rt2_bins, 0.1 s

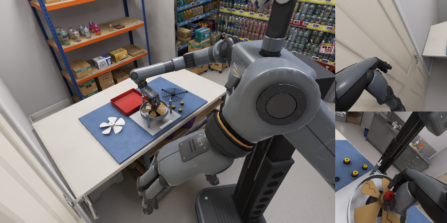R 460 -445 130, -1 0 -100, -71 70 1, 37, tips 16 19 124, 26 73 125, 6 72 124, -13 40 63. L 429 416 615, 0 0 -100, -100 0 0, 96, tips 17 13 122, 29 -106 123, 6 -107 125, -18 -107 121. Base. Camera 459 601 946, -6 -76 -65, -99 12 -5

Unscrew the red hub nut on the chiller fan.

0 128 128 128 128 128 128 159 128 128 128 128 128 128 128 128 128 128 128 128 128 128 128 128 128 128 0 128 128 128 128 128 128 128 128 128 128 128 128 128 128 128
